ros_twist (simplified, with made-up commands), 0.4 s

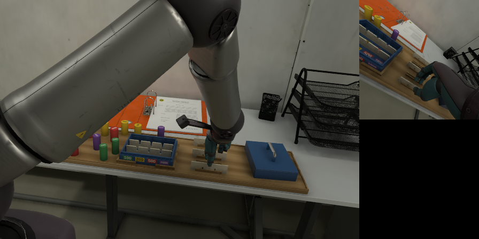R 516 -380 60, 9 -1 -100, 99 -15 9, 13, tips 15 32 124, 24 61 126, 6 61 125, -10 40 66, -22 39 60. Base. Camera -205 -222 538, 90 -7 -44, -4 -100 8

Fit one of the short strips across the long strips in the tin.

twist: {linear: {x: -0.001, y: -0.001, z: -0.021}, angular: {x: 0.00, y: 0.00, z: 0.00}}
gripper: {position: 0.013}
thumb: {thumb_x: 0.000, thumb_y: 0.000, thumb_z: 0.000}
index: {index_x: 0.000, index_y: 0.000, index_z: 0.000}
middle: {middle_x: 0.000, middle_y: 0.000, middle_z: 0.000}
ring: {ring_x: 0.000, ring_y: 0.000, ring_z: 0.000}
little: {little_x: 0.000, little_y: 0.000, little_z: 0.000}
cmd_vel: {linear: {x: 0.000, y: 0.000}, angular: {z: 0.000}}
